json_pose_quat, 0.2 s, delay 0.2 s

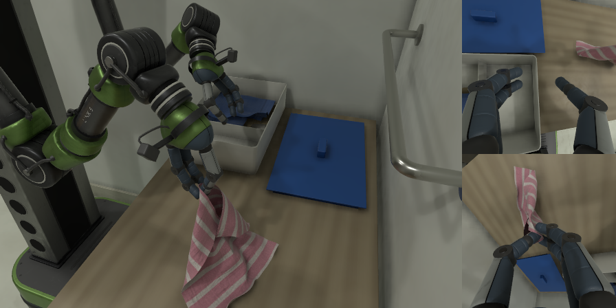R 588 -232 191, 17 1 -99, -95 27 -16, 0, tips 0 -5 146, 12 3 148, -12 3 148. L 531 58 171, 54 -18 -82, -11 -98 15, 53, tips 0 35 146, 12 -34 147, -12 -34 147. Base. Camera 785 -626 574, -28 76 -58, 94 34 -1
{"right": {"position": [0.588, -0.232, 0.191], "rotation": [0.071, -0.601, 0.795, -0.050], "gripper": 0.000, "thumb": [0.000, -0.005, 0.146], "index": [0.012, 0.003, 0.148], "middle": [-0.012, 0.003, 0.148]}, "left": {"position": [0.531, 0.058, 0.171], "rotation": [0.087, 0.953, -0.030, 0.288], "gripper": 0.053, "thumb": [0.000, 0.035, 0.146], "index": [0.012, -0.034, 0.147], "middle": [-0.012, -0.034, 0.147]}, "base": [0.000, 0.000, 0.000]}

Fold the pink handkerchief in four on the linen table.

{"right": {"position": [0.587, -0.231, 0.224], "thumb": [0.000, 0.029, 0.121], "index": [0.012, -0.027, 0.128], "middle": [-0.012, -0.027, 0.129]}, "left": {"position": [0.531, 0.057, 0.170], "rotation": [0.087, 0.953, -0.029, 0.288], "thumb": [0.000, 0.036, 0.146], "index": [0.012, -0.035, 0.147]}}
